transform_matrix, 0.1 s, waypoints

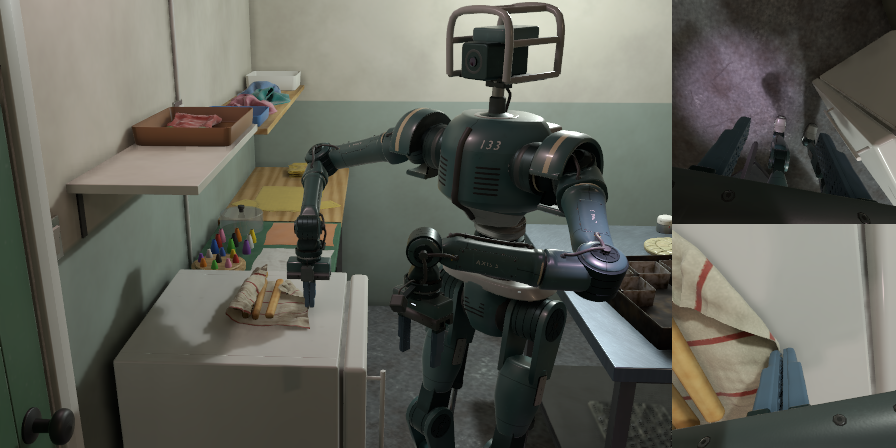R 349 -312 25, 0 1 -100, -72 70 1, 2. L 483 215 156, 0 0 -100, 3 -100 0, 67. Base. Camera 1286 964 773, -59 -74 -32, -78 63 0
right matrix: -0.698 -0.716 0.002 0.349 -0.716 0.698 0.010 -0.312 -0.009 0.005 -1.000 0.025; gripper: 0.002
left matrix: 1.000 0.026 -0.002 0.483 0.026 -1.000 0.000 0.215 -0.002 0.000 -1.000 0.156; gripper: 0.067
base: 0.000 0.000 0.000

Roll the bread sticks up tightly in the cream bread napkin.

right matrix: -0.698 -0.716 -0.002 0.345 -0.716 0.698 0.003 -0.306 -0.001 0.004 -1.000 0.025; gripper: 0.000
left matrix: 1.000 0.027 -0.004 0.483 0.027 -1.000 0.000 0.214 -0.004 0.000 -1.000 0.156
